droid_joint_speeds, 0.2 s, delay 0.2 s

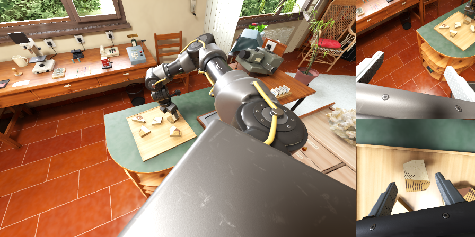R joints 90 49 -120 92 -74 -14 51, 484 -492 77, -3 -33 -94, -99 10 0, 69. L joints 97 59 -62 112 -65 14 -102, 555 238 483, 45 -67 -60, -89 -34 -30, 110. Torso joints 840. Base. Head -52 49. Camera 99 -61 693, 40 -52 -75, -79 -62 0

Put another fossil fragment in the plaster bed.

[-0.18, -0.02, -0.02, -0.20, 0.19, -0.05, -0.15, 0.37, 0.00, 0.00, 0.00, 0.00, 0.00, 0.00, -0.01, 0.00, 0.000, 0.000, 0.000, 0.00, 0.00, 0.00]
